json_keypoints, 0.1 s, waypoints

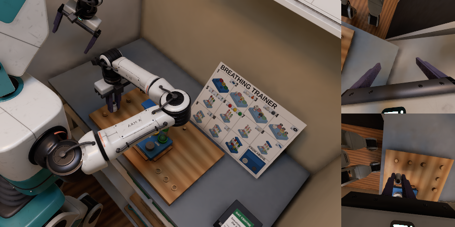R 391 -79 119, 1 0 -100, 98 -21 0, 24. L 455 194 271, -12 44 -89, -30 84 45, 128. Base. Camera -121 -554 993, 57 25 -78, 55 -82 14
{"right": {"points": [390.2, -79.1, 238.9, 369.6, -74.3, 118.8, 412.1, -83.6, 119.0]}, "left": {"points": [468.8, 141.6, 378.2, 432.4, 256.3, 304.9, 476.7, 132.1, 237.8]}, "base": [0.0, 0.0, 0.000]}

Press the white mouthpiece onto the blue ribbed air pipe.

{"right": {"points": [391.5, -110.8, 278.7, 377.0, -107.7, 158.7, 406.2, -113.9, 158.7]}, "left": {"points": [468.7, 141.3, 378.4, 433.0, 256.3, 305.1, 476.1, 131.7, 237.9]}, "base": [0.0, 0.1, 0.000]}
